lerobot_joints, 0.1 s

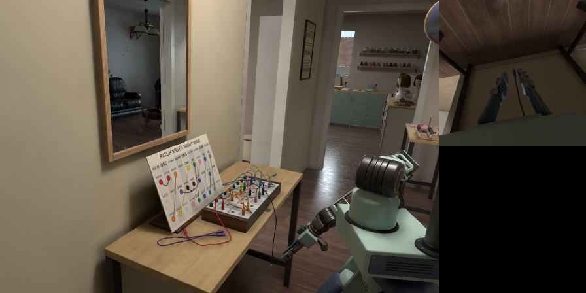R joints 128 95 37 108 -157 11 48, 200 -390 580, 54 -17 -82, 30 95 0, 27. Torso joints 361. Base. Camera 430 883 1450, 8 -96 -28, -100 -9 3
{"j1.pos": 128.2, "j2.pos": 94.8, "j3.pos": 36.8, "j4.pos": 108.0, "j5.pos": -156.8, "j6.pos": 11.3, "j7.pos": 47.7, "grip.pos": 20, "t1.pos": 361.0, "forward.pos": 0.0, "left.pos": 0.0, "turn_left.pos": 0.0}

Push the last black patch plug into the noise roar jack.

{"j1.pos": 127.1, "j2.pos": 98.2, "j3.pos": 38.3, "j4.pos": 105.0, "j5.pos": -150.9, "j6.pos": 12.3, "j7.pos": 41.0, "grip.pos": 20, "t1.pos": 361.8, "forward.pos": 0.1, "left.pos": 0.1, "turn_left.pos": 0.0}
